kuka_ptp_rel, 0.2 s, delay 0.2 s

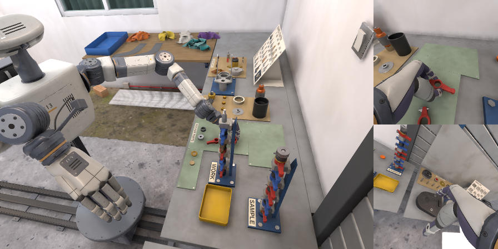R joints 121 47 -96 98 85 -81 51, 589 -211 404, 0 0 -100, 100 0 0, 96, tips 15 -12 123, 21 106 124, 4 106 125, -13 107 122, -28 104 102. L joints 77 55 -104 79 34 -42 124, 692 411 32, 41 -29 -87, -57 -82 0, 13, tips 15 -27 124, 15 -65 125, 6 -45 62, -10 -43 56, -22 -42 51. Torso joints 654. Camera 906 -331 833, -41 62 -67, 87 48 -9

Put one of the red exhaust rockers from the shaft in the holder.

R: PTP_REL {A1 -0.01, A2 -0.07, A3 -0.01, A4 -0.05, A5 -0.01, A6 0.00, A7 0.01}
L: PTP_REL {A1 -0.32, A2 -0.15, A3 0.06, A4 -0.35, A5 -0.20, A6 0.27, A7 0.15}
L: GRIP(0.0)
